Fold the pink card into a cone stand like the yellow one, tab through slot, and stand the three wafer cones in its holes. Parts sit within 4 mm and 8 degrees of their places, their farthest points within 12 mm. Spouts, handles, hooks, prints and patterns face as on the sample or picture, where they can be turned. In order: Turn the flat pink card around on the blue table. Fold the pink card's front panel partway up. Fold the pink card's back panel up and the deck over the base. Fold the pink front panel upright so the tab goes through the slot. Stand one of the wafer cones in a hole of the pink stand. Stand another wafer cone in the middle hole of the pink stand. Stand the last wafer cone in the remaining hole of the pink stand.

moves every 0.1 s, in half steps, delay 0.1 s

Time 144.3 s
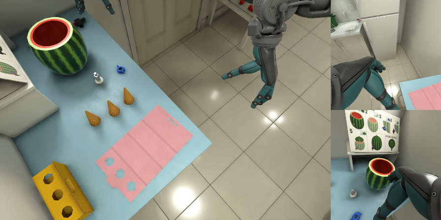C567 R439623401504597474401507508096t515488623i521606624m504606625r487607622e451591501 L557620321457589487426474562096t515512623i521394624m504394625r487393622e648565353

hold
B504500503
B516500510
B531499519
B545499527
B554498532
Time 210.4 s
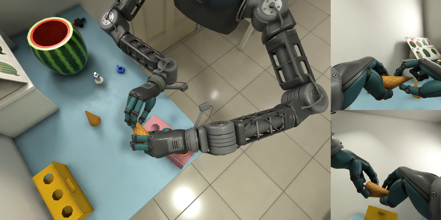C567 R481638299468542415457414473021t515529625i524566626m506563625r490543555e447652415 L487637290434570528573550546037t515479624i523428625m506426625r490459558e616639322

R498490538t500495500i500505500m500505500 Lt501492499r500499499
R493488552506500503500t500491500i500508500m500509500r500498505 L502498502494500495500
R484490555513500507500t500493500i500505500r500497506e463490530 L504496504487502493500
R476498538521502514500m500505501r500498506e465480523 L508490505477502488500r499499499
R470506517528504519500r500500506e472474513 L511488507472502483500
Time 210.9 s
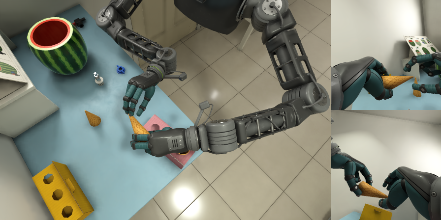C567 R479636310467545417460414469038t515520625i524574626m506572625r490541560e441652421 L487637290436573525575550544037t515479624i523428625m506426625r490458557e616638322

R467510505532504519500m500501500e477474510 L513484509468502483500
R466512502534502520500e479470508 L513486509466502482500
R463514504536502520500r500500501e481470506 L513486511464504480500
R465514504536504520500e483470504 L513486511466504480500
R466514502534504520500e488470501 L513488509466502480500
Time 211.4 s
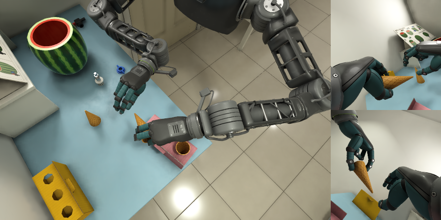C567 R470640313455560434474420445040t515519625i523574626m506574625r490541566e435644424 L491634292449586502583548527037t516479624i523428625m506426625r489457556e618632321

R466516502534504520500e488470501 L513488509466502480500
R466516502534502520500e490474501 L513490511466504480500
R466514502534502520500e492472499 L513490511466504482500
R466516502534502520500e494470497 L513492511466502482500
R468516503534504520500 L513500511466502480500
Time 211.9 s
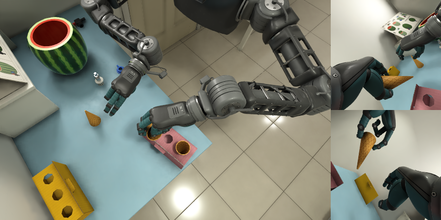C567 R460644315441568456486438423040t515519625i523574626m506574625r490540566e432637424 L495631293464590474591539510037t516479624i523428625m506426625r489457556e619627320

R466516502534504520500 L515504512466502480500
R468518503534502520500 L515506512466504480500
R468518503534502522500 L515508512466504482500
R468518501532504521500 L515508512466502482500
R468520501532504519500 L517510510466502480500
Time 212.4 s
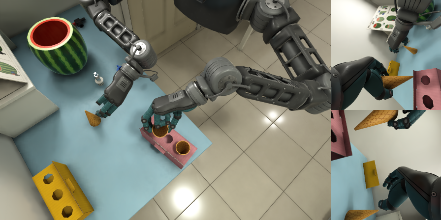C567 R451649316427566479494463407040t515519625i523574626m506574625r490540566e432631422 L500632295478582447597524497037t516479624i523428625m506426625r489457556e620625321

R468522501534502520500e510478485 L515510510466502480500
R468520503534502520500 L515510512466502480500
R470518503532502517500 L513510511468502483500
R476516502525502515500 L511508507475502487500
R482510500517502510500 L510504505483502490500
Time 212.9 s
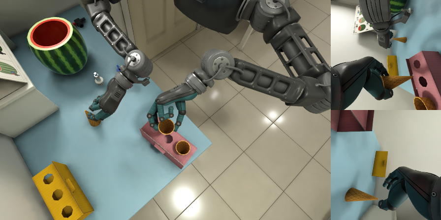C567 R442654318416554500496493400040t515519625i523574626m506574625r490540566e434626418 L504634297489564423599505491037t516479624i523428625m506426625r489457556e620624321

hold
R498500500502500502500 L500500500496500498500
hold
hold
R496512500 L502516500
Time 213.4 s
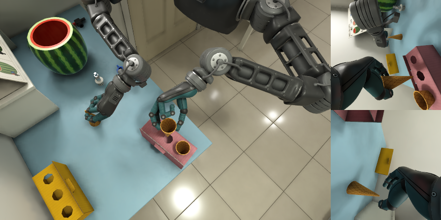C567 R439655318413550504495500400040t515519625i523574626m506574625r490540566e435625417 L506634297492557418599500490037t516479624i523428625m506426625r489457556e620624321

R492526499 L502534498500500502500
R484546500 L502558498498500502500
R480556500 L504576498498500502500
R480558500e497520506 L504582498498500502500e515520510
R482550500 L502574498
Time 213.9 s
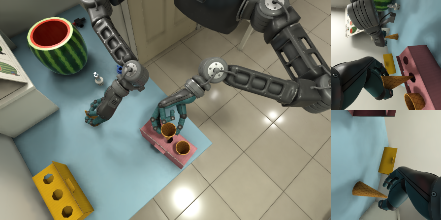C567 R436663318413550504495500400040t515519625i523574626m506574625r490540566e435630418 L506645297491556418599501490037t516479624i523428625m506426625r489457556e623628322

R486534501 L500554498
R490522501t500507500i500493500m500494500 L500538500
Rt500513500i500487500m500488500 L500522500
R498502500t500512500i500488500m500488500 L500514500
Rt500505500i500493499m500495500
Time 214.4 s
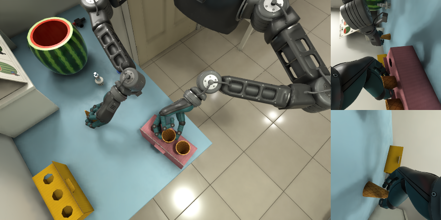C567 R433672318413550504495500400027t515525625i524567626m506568625r490540566e434633420 L506659297491556418599501490037t516479624i523428625m506426625r489457556e625632323

Rt500502499 Lt500494499i500502500m500504499
Rt501507497i499495498m500499499r500500499 Lt500498500i500501500m500501500
Rt501511497i499494498m500497498r500500497 Lt500501500i500499500m500499500
Lt500503500i500497500m500497500
Rr500500497 Lt500505500i500495500m500495500
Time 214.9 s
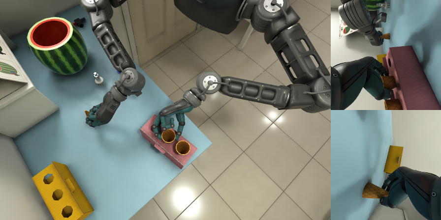C567 R433672318413550504495500400020t515528624i524564626m506563625r490540564e434633420 L506659297491556417599501490039t515480625i524427625m506425625r489457556e624632323

Rr500500497 Lt500508500i500493500m500493500r500502504
Rt502509498 Lt500506500m500496500r501503506
Rr500500497 Lm500499500r501502507
Lr500500506
Rr500501497 Lr500500504
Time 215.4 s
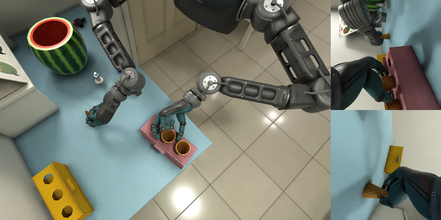C567 R433672318413550504495500400020t515528624i524564626m507562625r490540560e434633420 L506659297491556418599501490054t515488624i524419625m506418625r490460562e624632323

hold
hold
R502486498498500498500r500501499 L500492516
R504472498492500495500 L503484532502500500500
R510456497485500490500 L502474538508500505500
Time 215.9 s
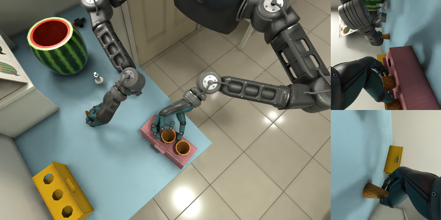C567 R433671318414550504495499400020t515528624i524564626m507562624r490542557e434632420 L506659298491556418599501490054t515488624i524419625m506419625r490460566e624632323

R514448497477498486500 L501466532515498510500
R519444496472496483500e484488514 L499464514525498513500
R519446496470498483500 L496464496531498515500
R521446494468498483500 L495466485534498518500
R521446494468498481500 L494466483534498520500
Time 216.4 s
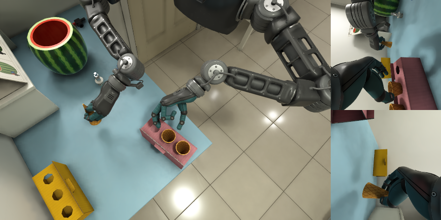C567 R437658316421561491495479402020t515528624i524564626m507562624r490542556e431630423 L506651304486568428599512492054t515488624i524419625m506419625r490460566e626630324

R521446496468496481500 L494468483534498520500
R521448496468496481500 L494468483534498518500
R521452494468498481500e493504511 L496468483534498518500
R525456493468498481500e498502504 L496468483534498520500
R533468489468498483500 L496468483534498520500
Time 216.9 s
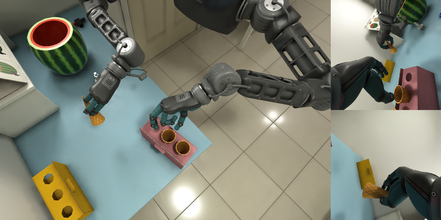C567 R443644314433568470491452413020t515528624i524564626m507562624r490542556e428631427 L504643301475584453596529501054t515488624i524419625m506419625r490460566e628627324

R541482488468496483500 L494470483534498518500e504490500
R548492485468496481500 L496470483532498517500
R552498483468498481500 L496472483534498518500
R552502483468498481500 L494474481534498518500
R552500483468498483500 L494476481534498520500
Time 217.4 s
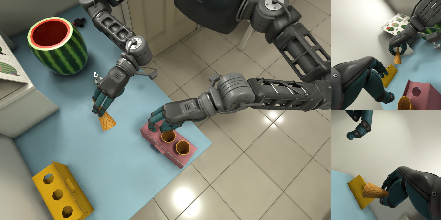C567 R455639310446566448482431430020t515528624i524564626m507562624r490542556e431637425 L502635298461590480589542514054t515488624i524419625m506419625r490460566e629625325

R550500483468498483500e526532483 L490484479534498520500
R552502483468496481500e528530483 L489490475534498518500
R552502483468496481500e532532481 L485494470534496518500
R552500481468498481500e536534480 L485496468532496517500
R552502483468498483500e538532480 L485500470532498517500
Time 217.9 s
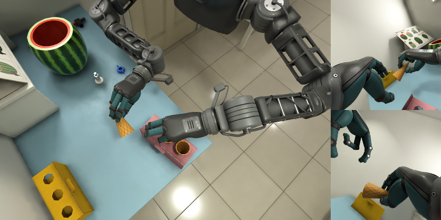C567 R469639304459556428469417453020t515528624i524564626m507562624r490542556e438646420 L499630292446584508581549531054t515488624i524419625m506419625r490460566e626628324

R548502485470496483500 L485500472530498517500
R535502488477498488500 L488502477525498515500
R525500491485498492500 L491502485517498510500
R513500495490500495500
R504500498496500498500 L498500498502500500500
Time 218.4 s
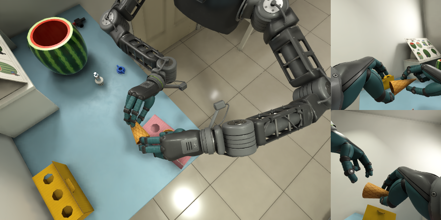C567 R481638300467542416458413472020t515528624i524564626m507562624r490542556e447653416 L495630287435572526574550545054t515488624i524419625m506419625r490460566e622633322

L500500500
L500500500500500500500
hold
Rt503510498i499493498m499498500r499501499
L496504502
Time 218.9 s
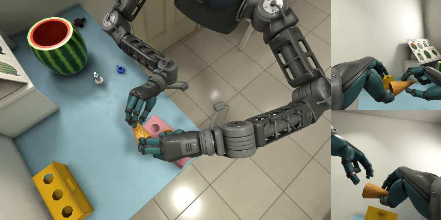C567 R481638300468541415458413474020t515528624i524564626m507562624r490542556e448654416 L495630286435571527574550546054t515488624i524419625m506419625r490460566e621633322

L489512505502500502500
L481522510504500502500
L472532513504500502500
L470532515504500502500
L475524511
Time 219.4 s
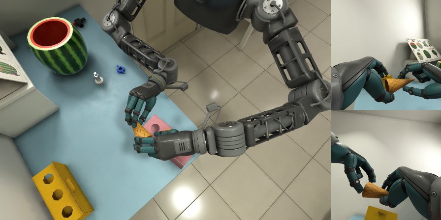C567 R481638300468541415458413474019t516528625i524564626m506562625r489543555e448654416 L490635289434569529573550547054t515488624i524419625m506419625r490460566e620635322

L485514507
hold
L500502500
Lt500494500i500506500m500506500
Rt501509498 Lt500498500i500501500m500501500
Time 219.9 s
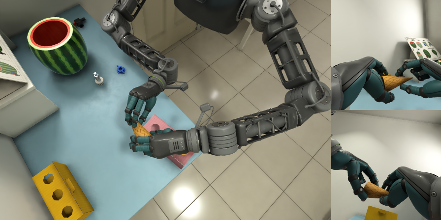C567 R481638300468541415458413474019t516528625i524564626m506562625r489543555e448654416 L488638290434569529573550547054t515488624i524419625m506419625r490460566e618637322

Lt500494499i500503500m500502499r500500499
Lt500496500i500504500m500505500r500500501
Lt500496500m500504500r500500501
Lt500497500i500504500m500504500
Lt500501500i500504500m500499500
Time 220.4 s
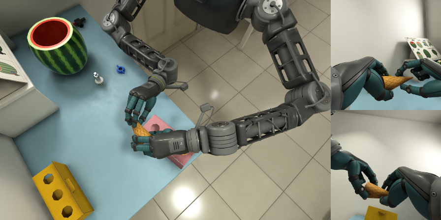C567 R481638300468541415458413474019t515528625i524563626m506562625r489543555e448654416 L488638290434569529573550547041t515481624i524426625m506425625r490460566e618637322

Li500504500
Lt500496500i500501500m500502500r500500499
Lt500490498i500501499m500505499r500500497
hold
Lt500491499i500504500m500505499r500500497
Lr500500497
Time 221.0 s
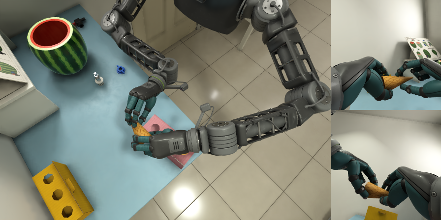C567 R481638300468541415458413474020t515528625i524564626m506562625r489543555e448654416 L488638290434569529573550547038t515480624i524427625m506426625r490460564e618637322

Lr500500497
Lr500500497
Rt501507498i499495499 Lt501492499i499503499r500499497
Rt500502500i500498500m500499500
R500498504t500499500i500501500m500501500 Lr500499498
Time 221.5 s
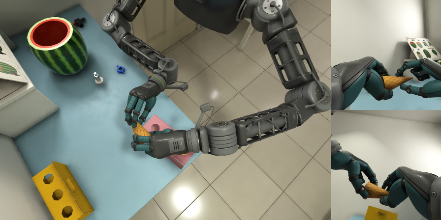C567 R481638300468541415458413474020t515528625i524564626m506562625r489543555e448654416 L488638290433569529572550547038t515480624i524428625m506426625r490460559e618637322

R500494518t500497500i500503500m500503500
R498490536t500495500i500505500m500505500
R494482562t500492500i500510500m500510500r500498504e467500529 L500498504494500497500r500499499
R489474583i500508499m500509500r501497506e455500542 L501496506489502493500
R480468594r501497507e450500551 L501490510479502488500
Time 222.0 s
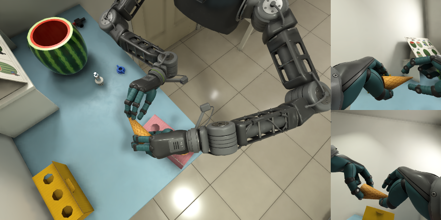C567 R481636308468541415458413474032t515523625i524570626m506569625r489543556e444654420 L488637290434570528573550547038t516480624i523428625m506426625r490458557e618636322

R474468594r500499506e450498557 L503488512473502485500
R472468592r500500504e454494558 L502488516470502483500
R473468588e458494558 L502488516468502483500
R477476568r500500501e467494547 L502488516468504483500
R485484545i500499500r500500501 L502488516468504483500
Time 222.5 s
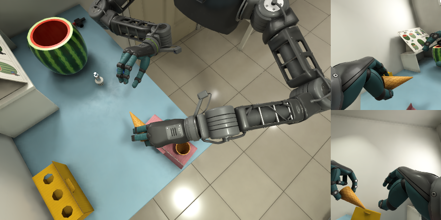C567 R475627332468541415458413474041t515519625i524575625m506574625r490540565e431653435 L489635293445583510580550533038t516480624i523428625m506426625r490458556e618631321

R494492521 L502486516468502483500
R497496506 L502486516468502483500
L502490516468502483500e492476495
L502490516468502483500
L504490517470502483500
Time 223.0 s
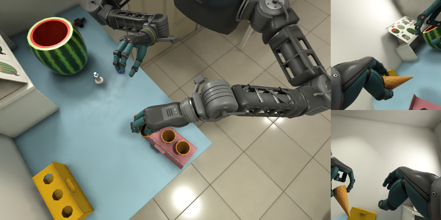C567 R473625338468541415458413474040t515519625i524574625m506574625r490540566e428653439 L490633296459590485589544516038t516480624i523428625m506426625r490458556e617625320

L504492519470504483500
L504498519468504483500
L502502518468502483500
L502506520468502483500
L502506520468502483500
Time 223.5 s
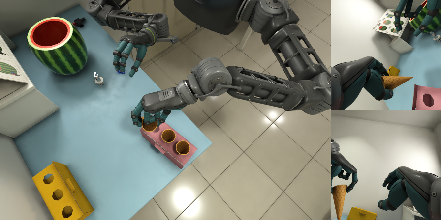C567 R473625338468541415458413474040t515519625i524574625m506574625r490540566e428653438 L491631300472587459595532503038t516480624i523428625m506426625r490458556e615622319

L504508519468502481500
L504508519468502481500
L504508519468502483500
L504508519470502483500
L504508519470502483500
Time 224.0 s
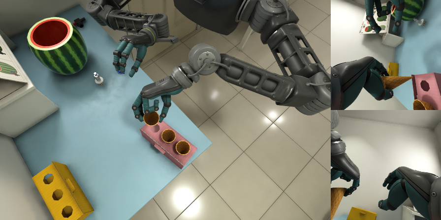C567 R473625338468541415458413474040t515519625i524574625m506574625r490540566e428653438 L493633304484574434599515493038t516480624i523428625m506426625r490458556e611620318

L502510518472502483500t499492498r500499499
L503508512477502488500
L503504508485502492500
L502502504492500495500
hold
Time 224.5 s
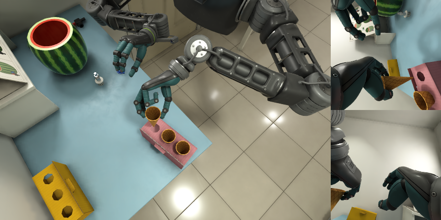C567 R473625338468541415458413474040t515519625i524574625m506574625r490540566e428653438 L494634307491558419599501490038t515480624i523428625m506426625r490457556e607620317

L498500500500500500500
hold
L500502500
L502516500
L502532498e512508501
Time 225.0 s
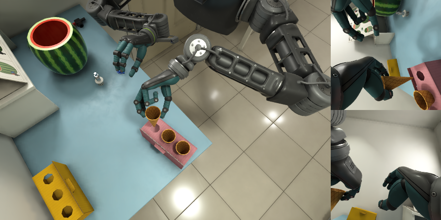C567 R473625338468541415458413474040t515519625i524574625m506574625r490540566e428653438 L494634307492557419599500490038t515480624i523428625m506426625r490457556e607620317

L500556498502500502500t501492499e510516503
L500574498
L502582498
L502574498
L500556500
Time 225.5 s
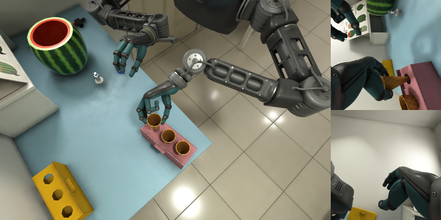C567 R473625338468541415458413474040t515519625i524574625m506574625r490540566e428653439 L494650307491558419599501490038t515480624i523428625m506426625r490457556e609626318

L500538500
L500520500
L500512500
hold
Lt501494499m500503499
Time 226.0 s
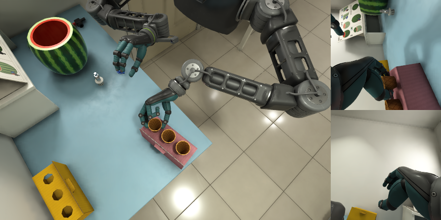C567 R473625338468541415458413474040t515519625i524574625m506574625r490540566e428653439 L494659307491558419599501490038t515480624i523428625m506426625r490457556e610630318

Lt501498500i500501500m500501500
Lt500501500i500499500m500499500
Lt500503500i500496500m500497500
Lt500505500i500495500m500495500
Lt501507500i500493500m500494500r500502504
Lt500505500r500503506
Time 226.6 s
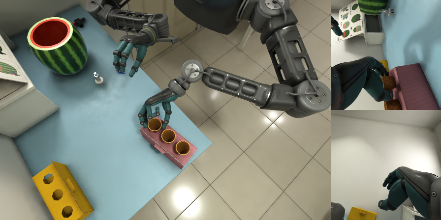C567 R473625338468541415458413474040t515519625i524574625m506574625r490540566e428653439 L494659307491558419599501490047t515484624i523424625m506422625r490457556e610630318

Lt500502500r500502508
Li500498500
Lr500500504
hold
hold
L501494514
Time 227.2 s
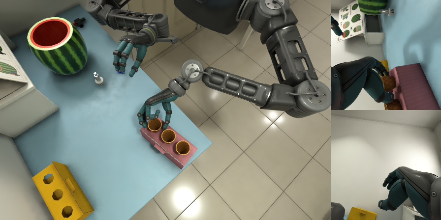C567 R473625338468541415458413474040t515519625i524574625m506574625r490540566e428653439 L494659307491558419599501490054t515487624i523419625m506419625r490460565e610630318

L503484528
L504462539
L504442541e491474493
L503424528e491464493
L501416512e488460495
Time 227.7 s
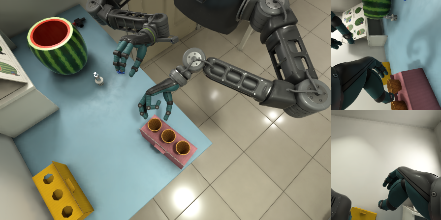C567 R473625338468541415458413474040t515519625i524574625m506574625r490540566e428653439 L495652314491558419599501490054t515487624i523419625m506419625r490460566e608627317

L500430504502500500500
L500454500
L500478500
L500492500
hold
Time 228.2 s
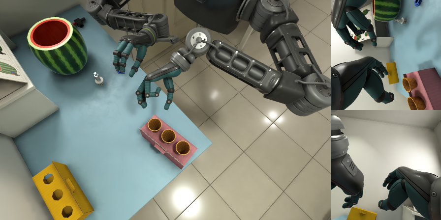C567 R473625338468541415458413474040t515519625i524574625m506574625r490540566e428653439 L496637316491559420599501490054t515487624i523419625m506419625r490460566e606620317

hold
hold
hold
hold
hold
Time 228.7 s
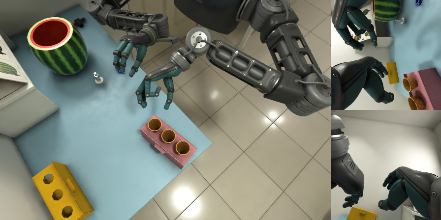C567 R473625338468541415458413474040t515519625i524574625m506574625r490540566e428653439 L496636316491559420599502490054t515487624i523419625m506419625r490460566e606620317

hold
hold
hold
hold
hold
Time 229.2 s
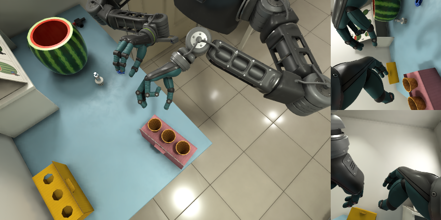C567 R473625338468541415458413474040t515519625i524574625m506574625r490540566e428653439 L496636316491559420599502490054t515487624i523419625m506419625r490460566e606620317

done
